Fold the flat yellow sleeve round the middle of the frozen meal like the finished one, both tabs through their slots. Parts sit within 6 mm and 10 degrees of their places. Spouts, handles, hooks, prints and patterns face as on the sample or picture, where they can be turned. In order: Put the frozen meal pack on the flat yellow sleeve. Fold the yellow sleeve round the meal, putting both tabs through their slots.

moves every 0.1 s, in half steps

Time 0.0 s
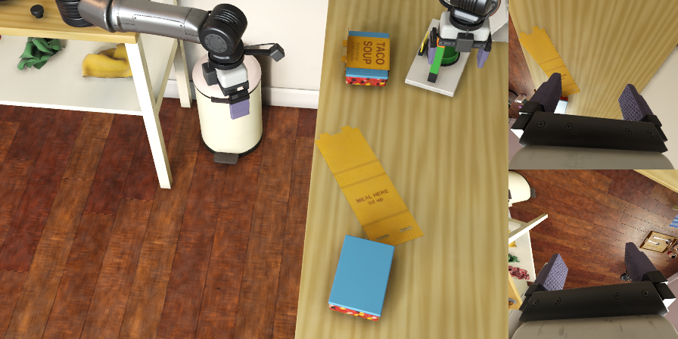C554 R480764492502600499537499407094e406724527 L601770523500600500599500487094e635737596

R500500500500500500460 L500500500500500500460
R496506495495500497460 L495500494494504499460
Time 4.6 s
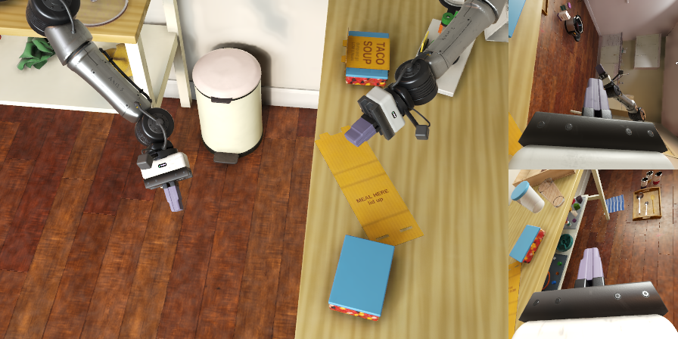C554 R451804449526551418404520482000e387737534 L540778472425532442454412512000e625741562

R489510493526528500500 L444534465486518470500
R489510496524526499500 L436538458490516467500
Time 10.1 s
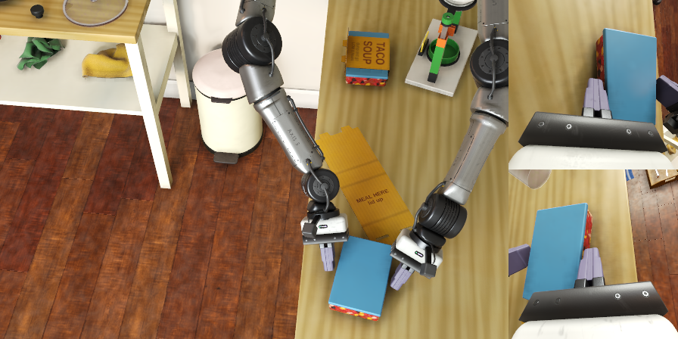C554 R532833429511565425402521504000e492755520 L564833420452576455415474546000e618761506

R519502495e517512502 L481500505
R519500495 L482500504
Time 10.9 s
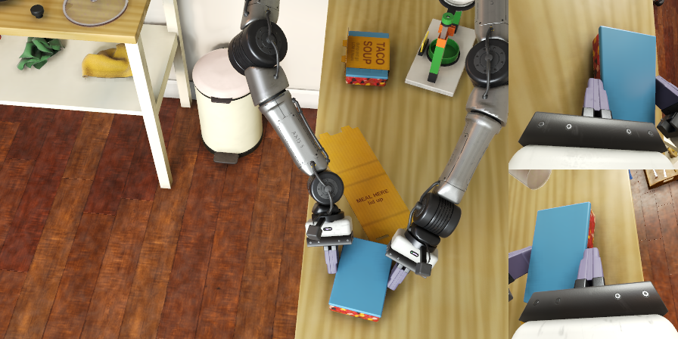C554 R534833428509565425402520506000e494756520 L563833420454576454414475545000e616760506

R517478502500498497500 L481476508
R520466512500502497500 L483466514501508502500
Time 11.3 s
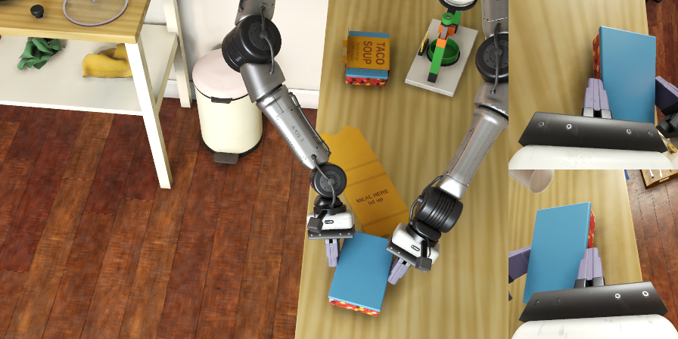C554 R534828431506566425403521510000e490752519 L563828421453576456416475548000e622754504

R534480562498522497500 L490482549501528504500
R538488574499528498500 L492490557501534504500
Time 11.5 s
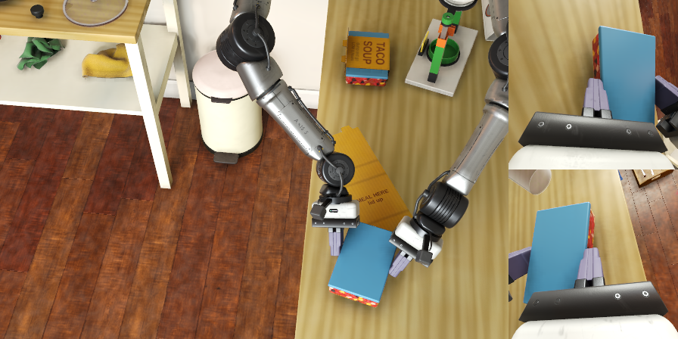C554 R536827437499565424404521518000e487751520 L564827425449576460420475555000e627752504

R541490580499530498500 L491494563502538503500
R542494582498532497500e516506498 L489496567502540503500
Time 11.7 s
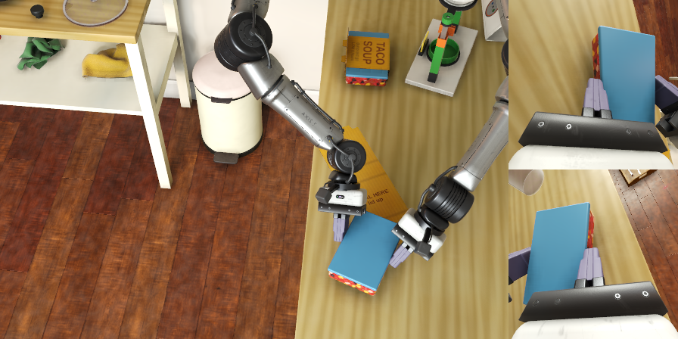C554 R538826446490565425407520530000e487752520 L565826431445576467427475564000e633752504

R541494585498532497500 L488496568501540504500
R542494582498532497500 L487498571501540504500
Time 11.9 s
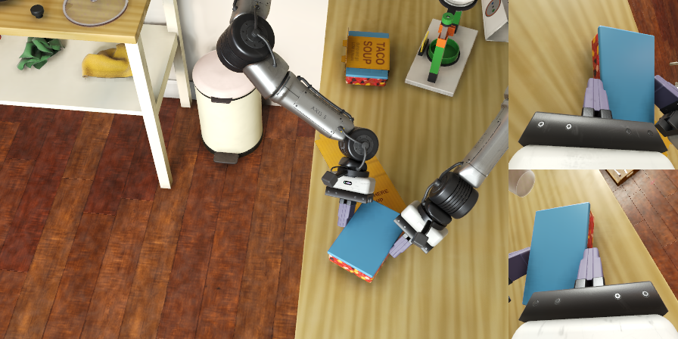C554 R541826455481565427411520541000e488753520 L566826437441576474436475573000e639753505

R542494582498534497500 L487498574502540503500
R542494579498534497500 L486498575502542503500
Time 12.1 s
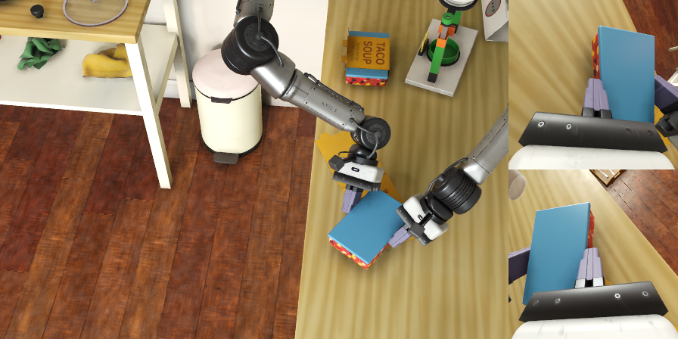C554 R544826464471565430417520553000e491755520 L566826443439577481445476580000e643753506

R541492577498534497500 L486498575504542505500
R539494569498530497500 L486500572504538505500
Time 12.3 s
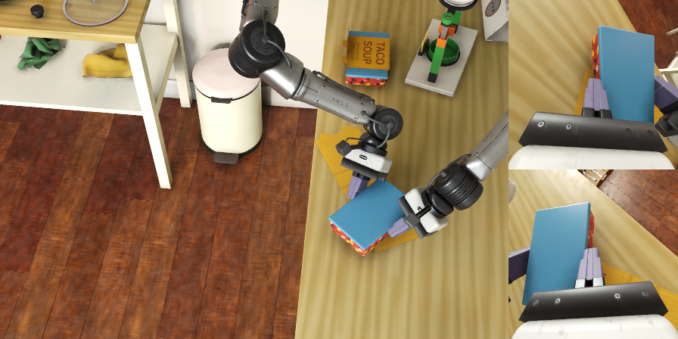C554 R547826473463565434425520563000e494758521 L567826449437577490456476587000e646754507

R536496561498528497500e542520502 L485502568504534505500
R533500551496524498500 L484506564502532503500
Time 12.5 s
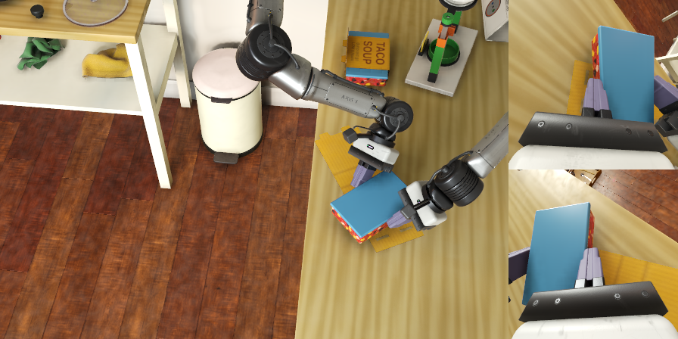C554 R550827480456565439432520571000e498761521 L567826455436577497466476591000e648755508

R529504543496522498500 L486510560502530503500
R525508534496518498500 L488514556505526503500
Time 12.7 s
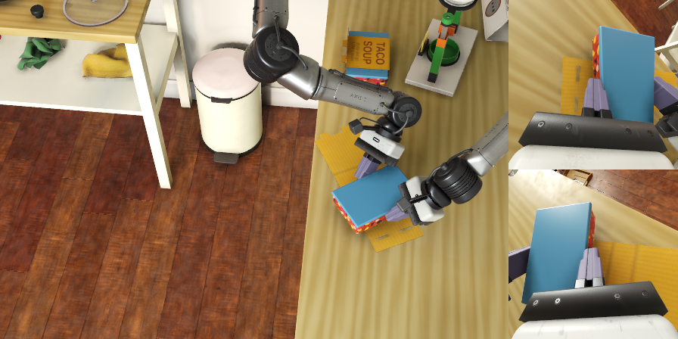C554 R553828486450565443439520576000e502764522 L567827459436577502475476594000e650756509

R520508525498514497500 L487516548505520503500
R513502510496508498500 L487510536505514503500
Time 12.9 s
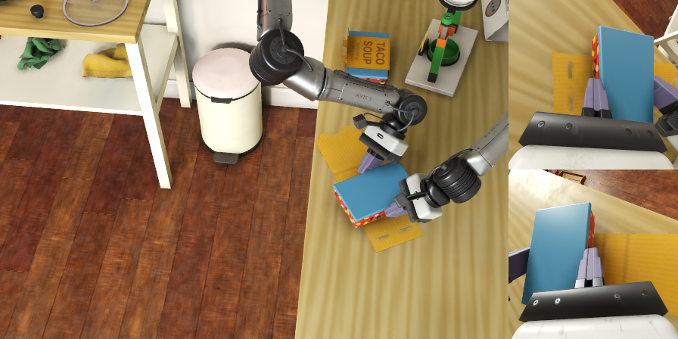C554 R555829490447565446443520580000e504766523 L567829462436577506480476595000e650757509

hold
R504494486496498498500
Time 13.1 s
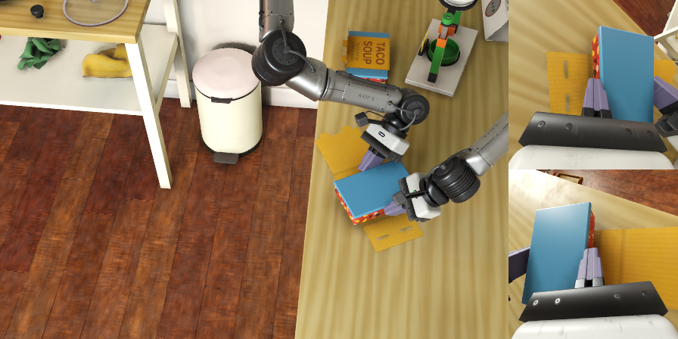C554 R555830491446565447445520581000e505767523 L567829463436576508482475595000e650758509

hold
hold
hold
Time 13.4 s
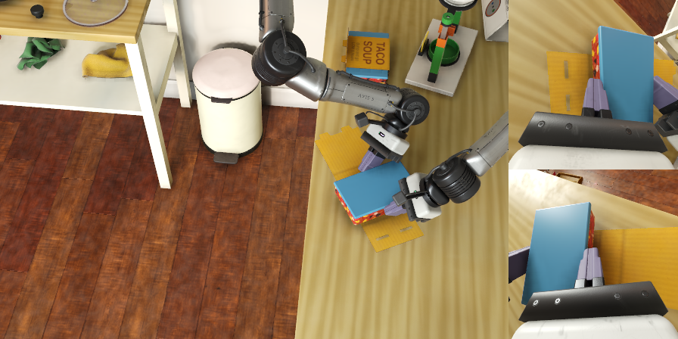C554 R555830491446565447445520581000e505767523 L567829463436576508482475595000e650758509

R503500488 L485508517
R503506488 L485514520
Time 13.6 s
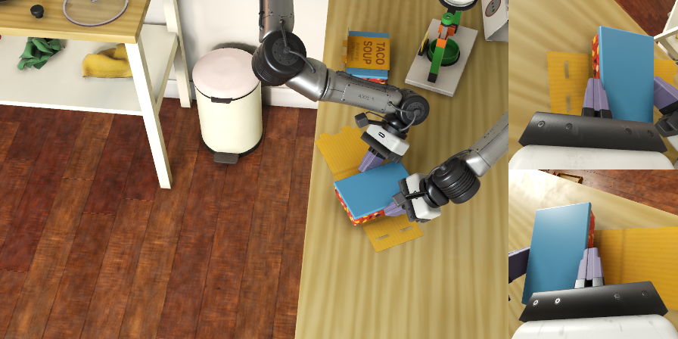C554 R555830491446565447445520581000e505767523 L567830463436576508482475595000e650758509

R503512490 L485518520
R503510490496498498500 L488516520
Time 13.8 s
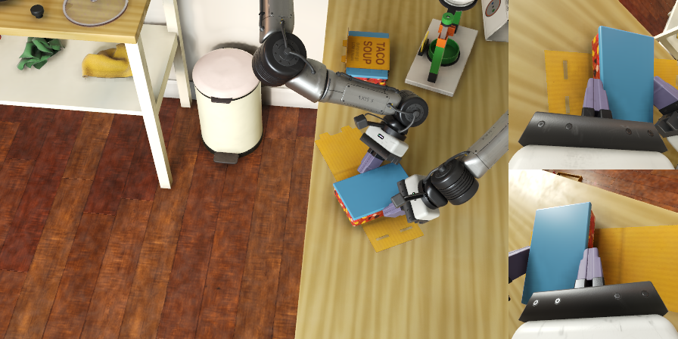C554 R555832492446565447445520581000e505768524 L566832464436576508482475595000e649759510

R504504489 L488510517
L488504517504504502500
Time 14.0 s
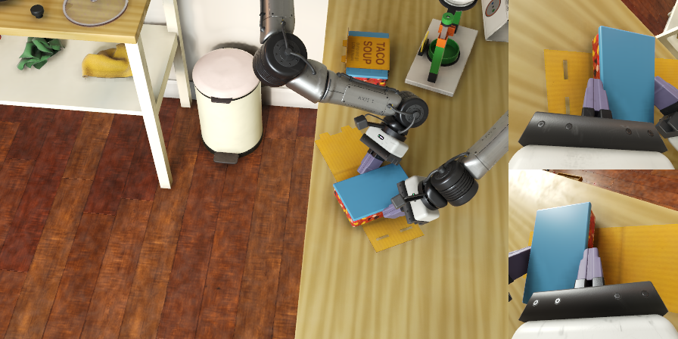C554 R555832492445565447445520581000e506769524 L566832463436576508482476595000e649760510

hold
hold
R499498498 L492502506
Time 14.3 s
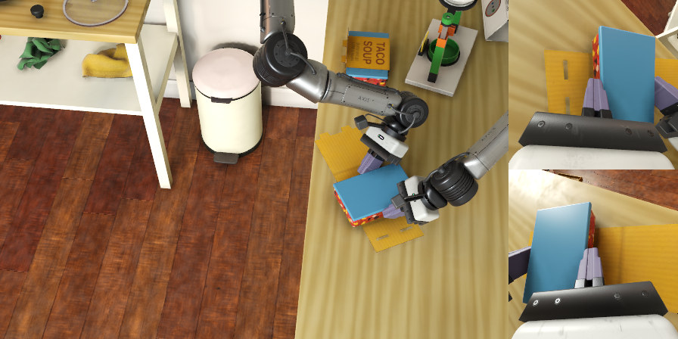C554 R555832492445565447445520581000e506769524 L566832463436576507483476595000e649760510

R494496512 L496500495
R488490527502500496500 L502492480502502499500
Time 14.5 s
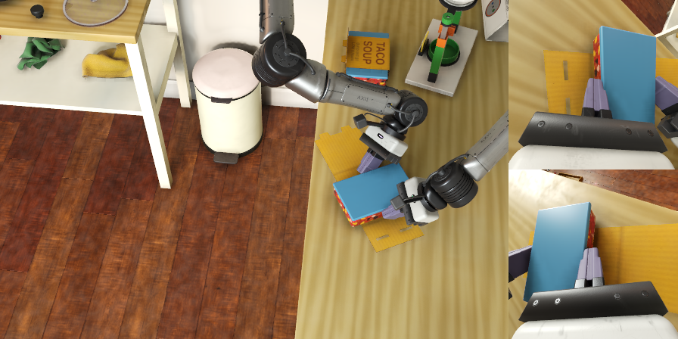C554 R555832493446565446445521581000e505769524 L566833463436576509484475595000e648761510

R484484541508504497500 L514484466495498497500e494482492
R479486560513508494500e469488496 L522484460488492494500
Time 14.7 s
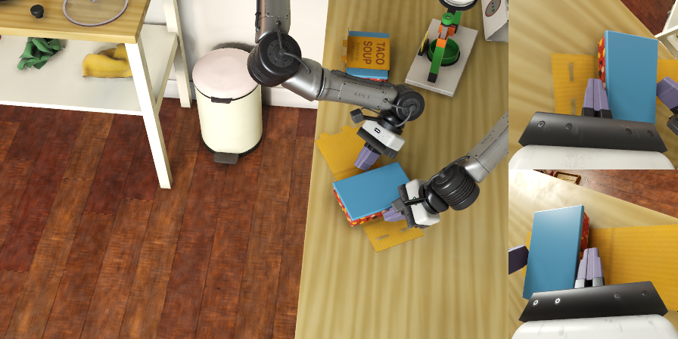C554 R553831497446567448446520582000e502769524 L567831460436577508483476596000e647759509

R475490581521510494500e474474490 L523488461484488492500
R470496598524512491500e478462485 L525496465483488491500
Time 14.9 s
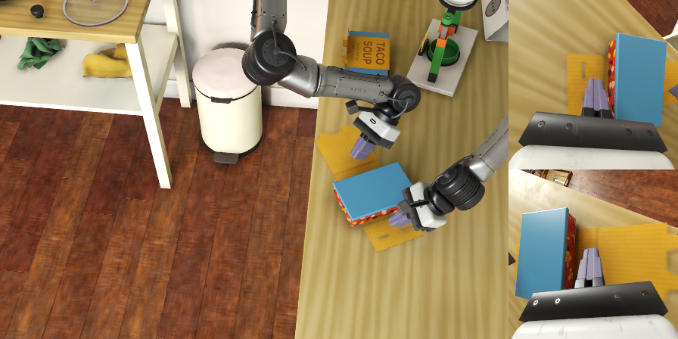C554 R551830505447571455449516585000e499767524 L569830456438579501479482596000e648757509

R469498606524514491500e485460484 L526498462483488491500
R467502610523514494500e490460485 L529502462483488491500
